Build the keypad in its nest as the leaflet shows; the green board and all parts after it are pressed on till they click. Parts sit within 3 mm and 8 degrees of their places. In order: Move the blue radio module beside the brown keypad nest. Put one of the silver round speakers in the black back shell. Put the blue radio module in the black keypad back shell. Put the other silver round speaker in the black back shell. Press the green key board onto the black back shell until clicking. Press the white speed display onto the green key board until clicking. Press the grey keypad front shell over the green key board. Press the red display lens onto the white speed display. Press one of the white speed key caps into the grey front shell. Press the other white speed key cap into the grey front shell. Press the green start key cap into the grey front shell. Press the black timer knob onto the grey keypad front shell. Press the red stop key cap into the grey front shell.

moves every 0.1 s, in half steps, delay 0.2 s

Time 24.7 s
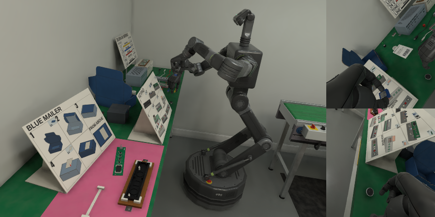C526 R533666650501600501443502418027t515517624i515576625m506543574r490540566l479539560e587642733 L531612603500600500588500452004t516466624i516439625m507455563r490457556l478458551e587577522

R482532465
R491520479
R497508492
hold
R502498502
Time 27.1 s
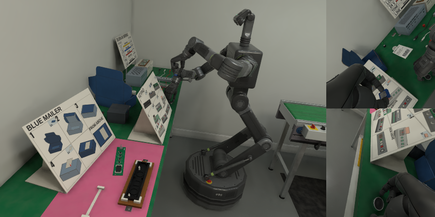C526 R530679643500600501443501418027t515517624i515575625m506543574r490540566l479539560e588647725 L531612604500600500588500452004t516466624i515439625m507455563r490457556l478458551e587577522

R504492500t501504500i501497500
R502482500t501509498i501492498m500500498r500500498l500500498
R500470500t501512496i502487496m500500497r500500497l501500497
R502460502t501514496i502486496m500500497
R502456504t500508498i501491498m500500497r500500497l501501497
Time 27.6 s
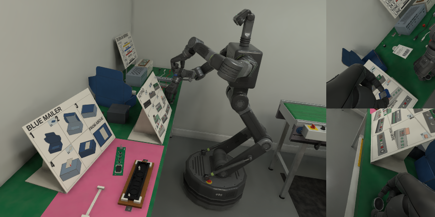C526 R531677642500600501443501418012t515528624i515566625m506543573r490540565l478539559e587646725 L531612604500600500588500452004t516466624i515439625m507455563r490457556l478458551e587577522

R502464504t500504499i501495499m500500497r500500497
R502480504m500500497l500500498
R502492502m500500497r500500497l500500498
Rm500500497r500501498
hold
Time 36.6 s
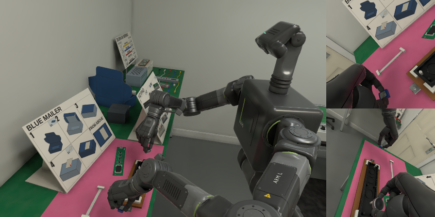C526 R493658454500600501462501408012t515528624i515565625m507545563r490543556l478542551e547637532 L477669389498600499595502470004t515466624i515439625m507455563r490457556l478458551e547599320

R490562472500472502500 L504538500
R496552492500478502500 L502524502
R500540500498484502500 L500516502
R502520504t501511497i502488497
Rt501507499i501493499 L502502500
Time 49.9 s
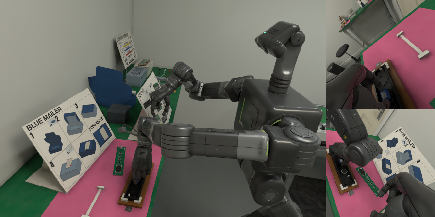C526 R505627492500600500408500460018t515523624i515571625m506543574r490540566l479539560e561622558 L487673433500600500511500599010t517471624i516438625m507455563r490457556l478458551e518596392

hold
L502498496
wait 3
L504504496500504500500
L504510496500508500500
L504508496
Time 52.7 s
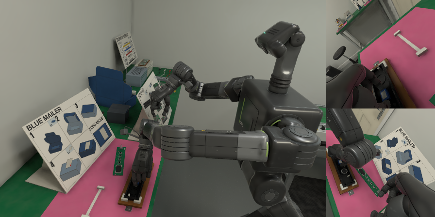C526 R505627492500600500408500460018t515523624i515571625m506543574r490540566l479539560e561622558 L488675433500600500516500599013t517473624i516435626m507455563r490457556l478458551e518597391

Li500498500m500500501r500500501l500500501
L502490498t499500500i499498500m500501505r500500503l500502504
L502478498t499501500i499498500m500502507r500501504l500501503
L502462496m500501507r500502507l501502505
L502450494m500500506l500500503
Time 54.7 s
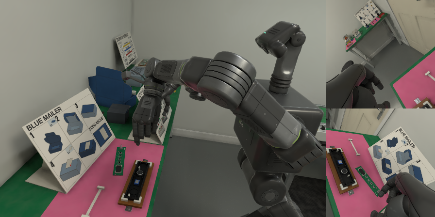C526 R505627492500600500408500460018t515523624i515571625m506543574r490540566l479539560e561621559 L490601405500600500525500597015t516475624i515432626m507457574r490460566l479461560e539537366

L510398440500506500500e560454470
L510424428500506500500e554470460
L504468412500508500500e538496440
L494520402498510500500
L486556404498510500500
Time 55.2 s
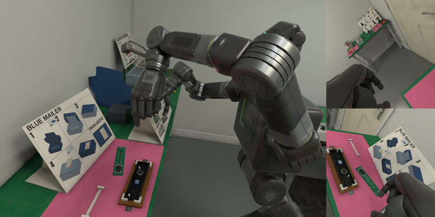C526 R506627492500600500408500460018t515523624i515571625m506543574r490540566l479539560e561622558 L490581389500600500531500595015t516475624i515432626m507457574r490460566l479461560e551530355

L486572416500508500500e502548430
L488562434e500544444
L492538458500502500500
L498516480
hold
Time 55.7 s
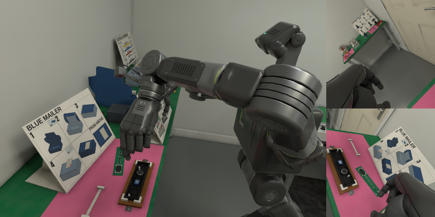C526 R505627491500600500408500460018t515523624i515571625m506543574r490540566l479539560e561621558 L486595370501600500536499593015t516475624i515432626m507457574r490460566l479461560e552539339

L502498502
hold
hold
B502497495
B506491486
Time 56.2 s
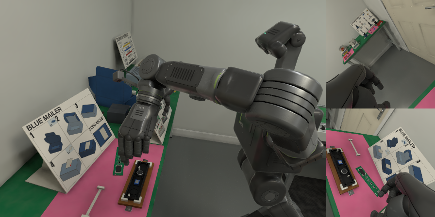C526 R505627491500600500408500460018t515523624i515571625m506543574r490540566l479539560e561621558 L486595370500600500536500593015t516475624i515432626m507457574r490460566l479461560e552539339

B511483475
B515476465
B518469455
B521463446
B524458438
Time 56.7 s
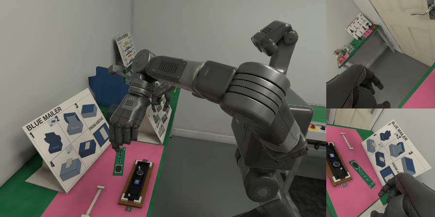C526 R506627514500600500404500471018t515523624i515571625m506543574r490540566l479539560e568621572 L473595395500600500547500588015t516475624i515432626m507457574r490460566l479461560e537539354

B527453432
B529449426
B531445421
B531443417
B532441415
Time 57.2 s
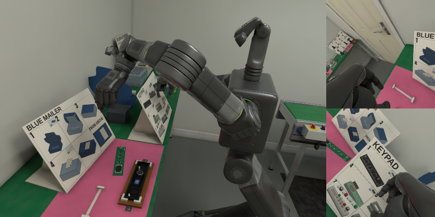C526 R516627563500600500400500496018t515523624i515571625m506543574r490540566l479539560e590621602 L454595457501600500568500573015t516475624i515432626m507457574r490460566l479461560e507539399

B532441415
B532442416
B532443417
B531445420
B529449426
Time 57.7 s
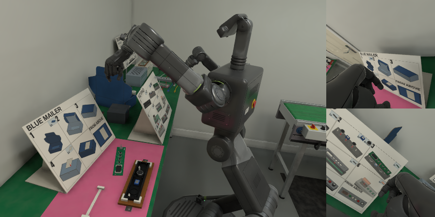C526 R544627616500600500403500526018t515523624i515571625m506543574r490540566l479539560e626621631 L453595533500600500587500550015t516475624i515432626m507457574r490460566l479461560e486539461

B527452431
B524458438
B521464447
B518470456
B514477465
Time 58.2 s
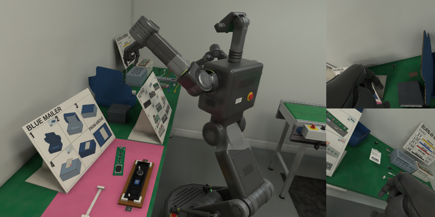C526 R575627648500600500412500547018t515523624i515571625m506543574r490540566l479539560e659621645 L467595588500600499596500529015t516475624i515432626m507457574r490460566l479461560e483539513

B510484476
B506491486
hold
hold
hold
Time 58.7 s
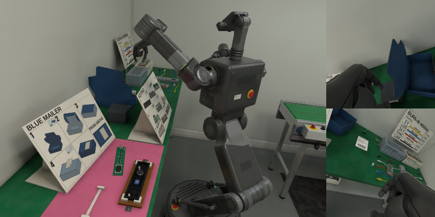C526 R584627656500600500415500552018t515523624i515571625m506543574r490540566l479539560e670621648 L473595602500600499597500523015t516475624i515432626m507457574r490460566l479461560e485539529

hold
hold
L490514479502488501500t499503501i499497500
L480530452505476503500t499508501i499492500
L468544430507468505500
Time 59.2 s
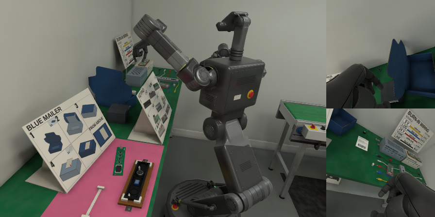C526 R584627655500600500415500552018t515523624i515571625m506543574r490540566l479539560e670621648 L471597599500600500596500529018t515476624i515430626m507457574r490460566l479461560e485539529

L465550424508464503500t500505500i500495500
L458558420508462503500
L453560421507462505500e476536447
L446564426505468503500e472550446
L439566433505474503500e467568446
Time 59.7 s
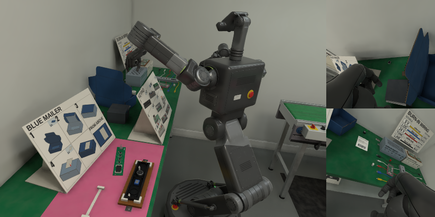C526 R583627655500600500415500552018t515523624i515571625m506543574r490540566l479539560e670621648 L462609582496600506584500554027t515483625i515424626m507457574r490460566l479461560e478547517

L430568439503484502500e467582446
L421564445502490501500e474582450
L418560450e480578455
L417560455e486574461
L416560456501498503500e491566464
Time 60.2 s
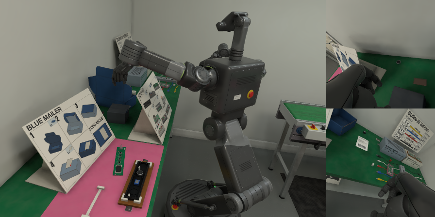C526 R583627655500600500415500552018t515523624i515571625m506543574r490540566l479539560e670621648 L443626568494600508576499565027t515483625i515424626m507457574r490460566l479461560e471566504

L413562457e494558474
L413558457e497548476
L414558460e497540486
L414556462e496534495
L416558464
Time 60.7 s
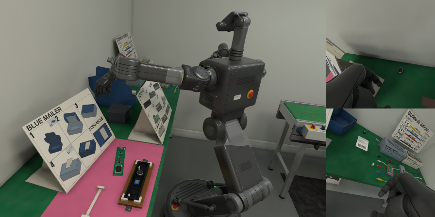C526 R583627655500600500415500552018t515523624i515571625m506543574r490540566l479539560e670621648 L421642558494599508575500566027t515483625i515424626m507457574r490460566l479461560e469580497

L417558465502498501500
L420558469
L427562479
L438564488
L448564501
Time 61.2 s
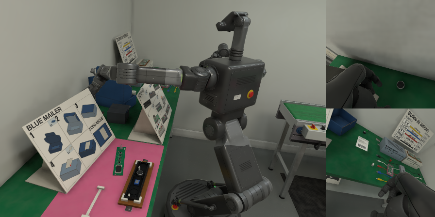C526 R583627655500600500415500552018t515523624i515571625m506543574r490540566l479539560e670621648 L399659549494599508574499567027t515483625i515424626m507457574r490460566l479461560e468585502

L457560506
L468550512
L478536511
L490518510
hold
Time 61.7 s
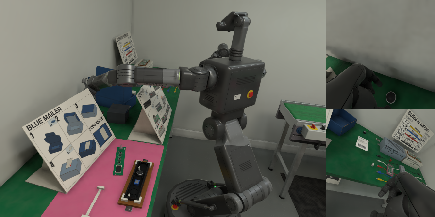C526 R583627655500600500415500552018t515523624i515571625m506543574r490540566l479539560e670621648 L389673550494599508574499567027t515483625i515424626m507457574r490460566l479461560e466592514

L503496502
hold
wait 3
L503496502
L505496503
hold
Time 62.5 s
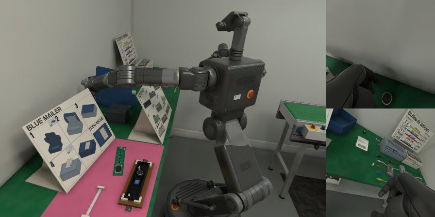C526 R583627655500600500415500552018t515523624i515571625m506543574r490540566l479539560e670621648 L389673550493599508575500567027t515483625i515424626m507457574r490460566l479461560e466593515

hold
hold
L502508497
L503520495
L502528494499500502500
L502526494
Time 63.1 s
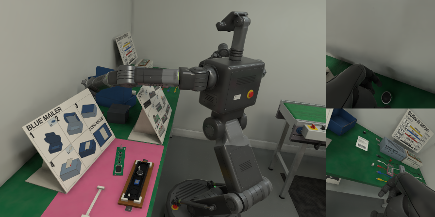C526 R583627655500600500415500552018t515523624i515571625m506543574r490540566l479539560e670621648 L390674550493599508575499567027t515483625i515424626m507457574r490460566l479461560e466594515

L501514496
hold
L502496501500500500500
hold
hold
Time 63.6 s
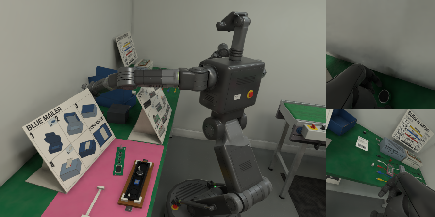C526 R583627655500600500415500552018t515523624i515571625m506543574r490540566l479539560e670621648 L389679549493599508575500567027t515483625i515424626m507457574r490460566l479461560e466595516

L504500501
L505502503
hold
hold
hold
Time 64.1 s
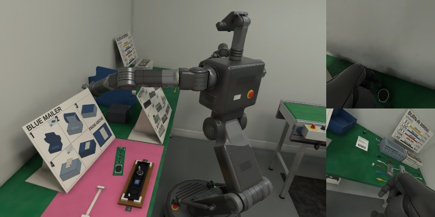C526 R583627655500600500415500552018t515523624i515571625m506543574r490540566l479539560e670621648 L390679550493599508575500567026t515482624i515424626m507457574r490460566l479461560e466596517

Lt500496500i500504500
Lt500490500i500510500
L503498499t500496500i500505500
L501492498t501491498i501507498m500500499r500500499l500500499
L501484498t502486497i502512497m500500497r500500497l500500497
L502472501t502484496i502514496
L503462502t501487497m500500497r500500497l501500497
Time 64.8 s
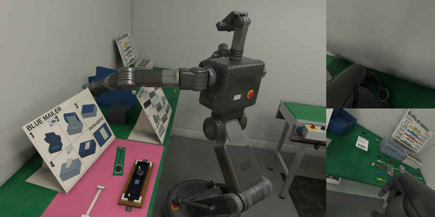C526 R583627655500600500415500552018t515523624i515571625m506543574r490540566l479539560e670621648 L390679550493599508575500567014t515474624i515433625m507457574r490460565l479461559e466595516

L503456499t500490498i501510498m500500497r500500497l501499498
L502456497t500495499i500505499m500500497l501499498
L502470497t500497499i500504499m500500497r500500497l500500498
Lm500500497r500499498l500500498
Lm500500497
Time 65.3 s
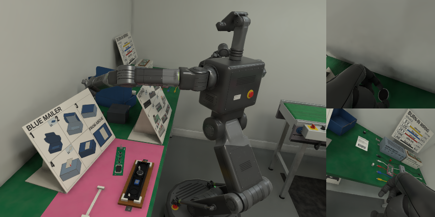C526 R583627655500600500415500552018t515523624i515571625m506543574r490540566l479539560e670621648 L390669550493599508575500567012t515472624i515433625m507457569r490460560l479460555e466591513

L502496501t501494499m500499498l500499499
Lr499499499
L507480500
L516456501
L524428504
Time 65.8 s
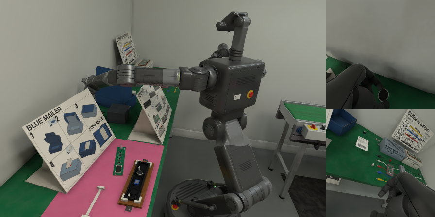C526 R583627655500600500415500552018t515523624i515571625m506543574r490540566l479539560e670621648 L390669550493599508575500567012t515472624i515433625m507456566r490459559l479459553e466591512

L529414508e505464465
L534408507t500494499i501507499m500500499r500499499e505464465
L542406510t500492498i501508498l500499499e509468465
R503498499 L549406514t500491498i501510498m500499498r500499498
L555410516t500489497i501511497r500499498l500499499
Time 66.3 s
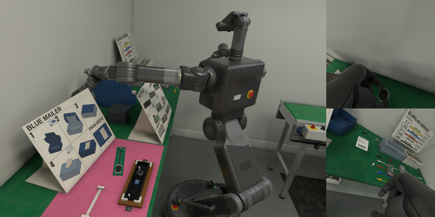C526 R583627655500600500415500552018t515523624i515571625m506543574r490540566l479539560e670621647 L397648551492599508575500567012t515472624i515434625m507456565r490458558l479459553e468582503

L560408519t501488497i502512497l500500499
L566408521t501487497i502512497m500500499
L566408524i502513497
L565410526
L566416531498502499500
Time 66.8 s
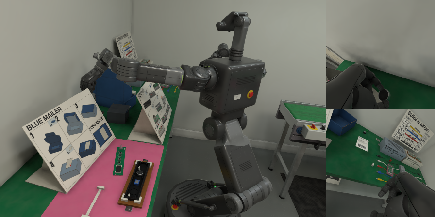C526 R583627655500600500415500552018t515523624i515571625m506543574r490540566l479539560e670621648 L410628555492599508575501567012t515471624i515434625m507455563r490457556l478458551e469578497

L573422538499504497500e503468514
L580432546499508497500e503466517
L587442550498512499500e503464524
L593452555498516499500e502468528
L597462560500518500500e506458531
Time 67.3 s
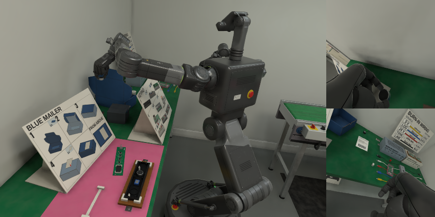C526 R583627655500600500415500552018t515523624i515571625m506543574r490540566l479539560e670621648 L430608564493599508578500563012t515471624i515434625m507455563r490457556l478458551e470571500

L597472564501520498500e510448538
L595480566499520497500e513444545
L587484560499518497500e511454547
L571486549500514500500e513458538
L547490530501510498500e513466524
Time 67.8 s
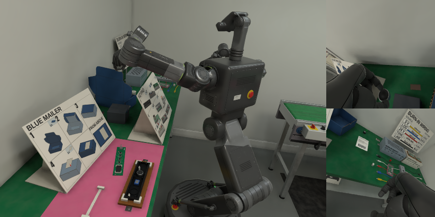C526 R583627655500600500415500552018t515523624i515571625m506543574r490540566l479539560e670622648 L452602578494599509586501551012t515471624i515434625m507455563r490457556l478458551e472559510

Le508480510
hold
L499498497
hold
hold
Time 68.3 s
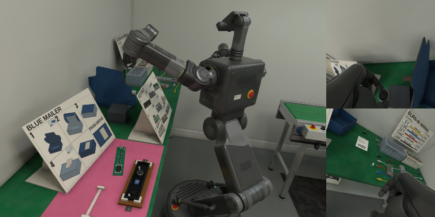C526 R583627655500600500415500552018t515523624i515571625m506543574r490540566l479539560e670621648 L460600583495599509589500546012t515471624i515434625m507455563r490457556l478458551e474554513

hold
B499501502
B496505510
B491511521
B486517533
B481523543
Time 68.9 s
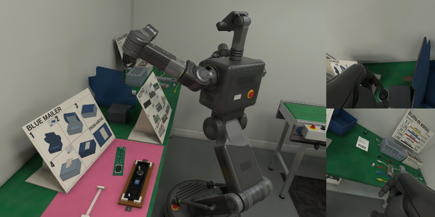C526 R581627654500600499414500551018t515523624i515571625m506543574r490540566l479539560e667621647 L459600580495599509588500547012t515471624i515434625m507455563r490457556l478458551e474554507

B477528553
B473532561
B469535569
B466538575
B464540580
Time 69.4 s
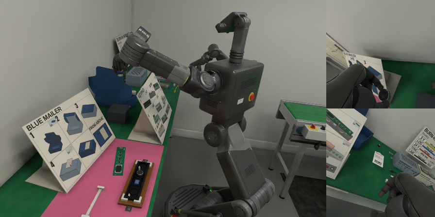C526 R554627628500600500405500532018t515523624i515571625m506543574r490540566l479539560e641621640 L450600531494599508577500564012t515471624i515434625m507455563r490457556l478458551e479554465

B463541583
B462542585
L503498501 B462543584
B463542582
B465539578
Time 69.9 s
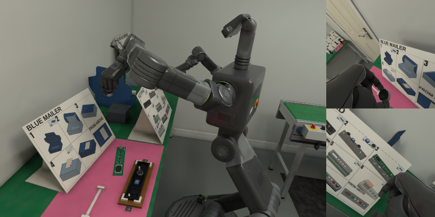C526 R528627589500600500400500506018t515523624i515571625m506543574r490540566l479539560e606621621 L453600468492599506557500582012t515471624i515434625m507455563r490457556l478458551e502554406

L502496506498500501500 B466537575
L504496505 B469534568
B473531560
B478527552
B483522541
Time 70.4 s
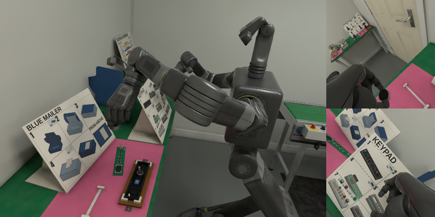C526 R514627540500600500402500478018t515523624i515571625m506543574r490540566l479539560e581621596 L475600403490599503532500595012t515471624i515434625m507455563r490457556l478458551e534554363

B487516530
B492510519
B496504509
hold
hold
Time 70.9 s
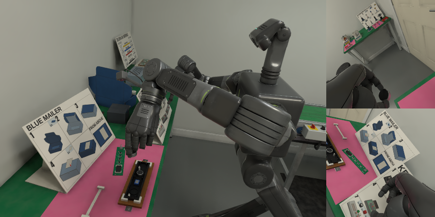C526 R512627523500600500405500468018t515523624i515571625m506543574r490540566l479539560e573621585 L487600382490599502522500598012t515471624i515434625m507455563r490457556l478458551e550554348

hold
hold
hold
hold
hold
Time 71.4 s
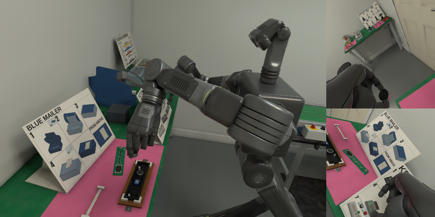C526 R511627523500600500405500468018t515523624i515571625m506543574r490540566l479539560e573621585 L487600383490599502522500598012t515471624i515434625m507455563r490457556l478458551e550554348

hold
L502524518
L501552536500498500500
L497574553
L491582557500498500500
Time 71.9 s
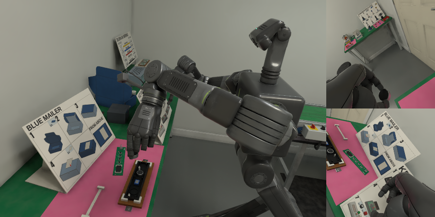C526 R512627523500600500405500468018t515523624i515571625m506543574r490540566l479539560e573621585 L487607387490599502521500598012t515471624i515434625m507455563r490457556l478458551e548555350

L492588561500498500500
L494592561e444518547
L496592563500498500500e445520551
L498590560e445524555
L500592560500498500500
